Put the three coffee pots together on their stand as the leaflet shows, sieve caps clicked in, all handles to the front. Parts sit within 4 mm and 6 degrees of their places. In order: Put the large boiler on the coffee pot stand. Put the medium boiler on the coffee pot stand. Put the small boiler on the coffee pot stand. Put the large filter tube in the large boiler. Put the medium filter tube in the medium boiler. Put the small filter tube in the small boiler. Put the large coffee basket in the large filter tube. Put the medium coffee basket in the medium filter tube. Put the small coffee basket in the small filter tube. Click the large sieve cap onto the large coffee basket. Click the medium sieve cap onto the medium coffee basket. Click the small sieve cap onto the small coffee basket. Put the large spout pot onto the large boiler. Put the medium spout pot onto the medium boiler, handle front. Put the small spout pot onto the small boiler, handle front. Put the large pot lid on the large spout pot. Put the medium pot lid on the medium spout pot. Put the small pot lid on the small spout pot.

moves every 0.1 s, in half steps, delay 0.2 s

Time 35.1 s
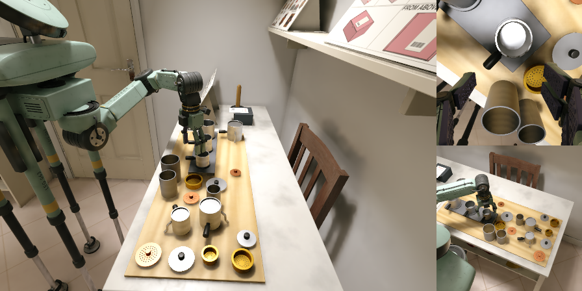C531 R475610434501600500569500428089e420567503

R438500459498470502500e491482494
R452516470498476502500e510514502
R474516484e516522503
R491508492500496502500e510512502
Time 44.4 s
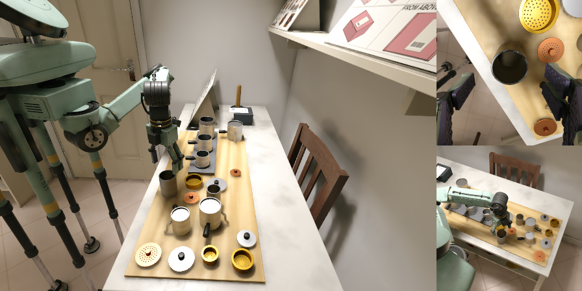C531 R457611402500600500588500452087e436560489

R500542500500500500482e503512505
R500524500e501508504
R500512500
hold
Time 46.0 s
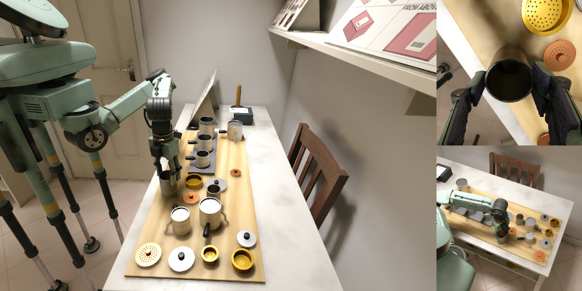C531 R457621402500600500588500452058e437565491

R525432559e461492526
R534438577e456504535
R536450585e456510533
R539458594e458514531
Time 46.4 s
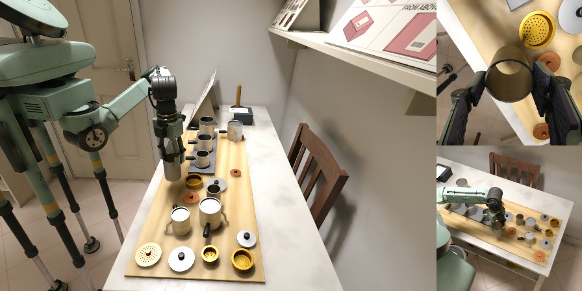C531 R461607412500600499588500452058e431562494

R539464596e463514528
R541468596e456496523
R541474594e451480516
R541476596e461492514
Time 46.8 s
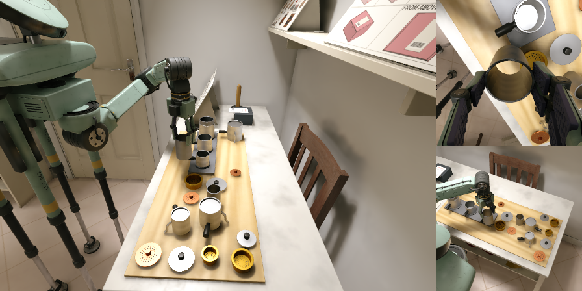C531 R470598431499600499588500452058e422566502

R541478596502500498500e472500511
R542484598e469484505
R542492598e471482503
R538506588e485504508
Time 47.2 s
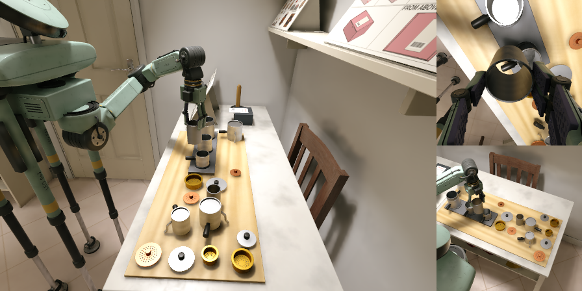C531 R479593452499600499588500452058e414564505

R534522577e494518509
R522534548
R509536520
R501524504
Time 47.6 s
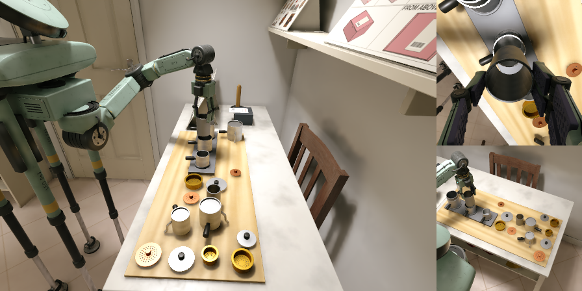C531 R486595470499600499588500452058e410564506

R500510500
hold
hold
R500502500
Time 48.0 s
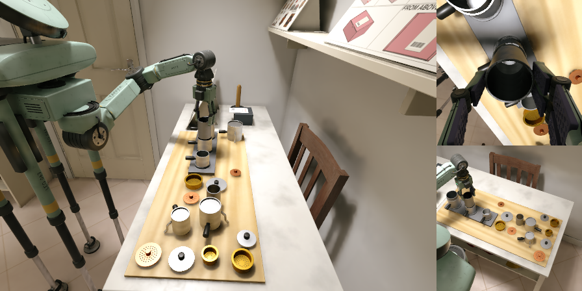C531 R487599471500600500588500452058e409567508

R500504500
R500508500
R500510500
hold
hold
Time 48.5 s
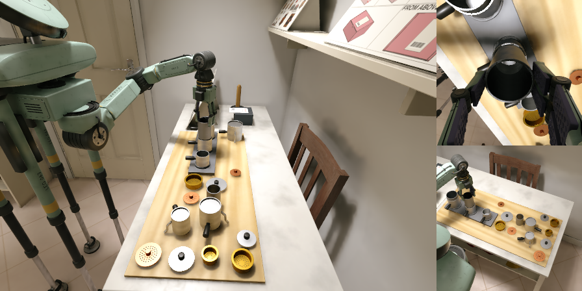C531 R487600471500600500588500452058e409568508

hold
R500522500e495504503
R500548500e487502506
R500564500e483500505
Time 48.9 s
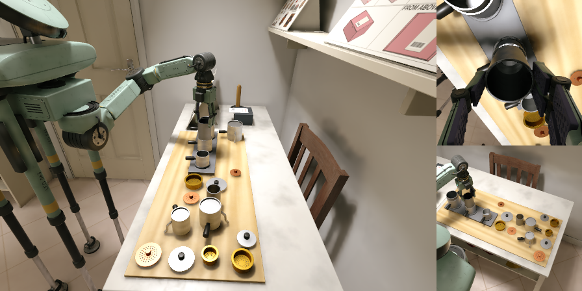C531 R487601471500600500588500452058e409569508

R500564500e489510506
R500548500e495516507
R500524500500500500514e499510504
R500508500
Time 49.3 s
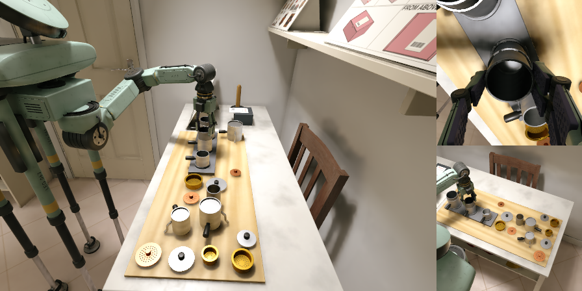C531 R487615471499600500588500452058e407571510

hold
hold
hold
hold
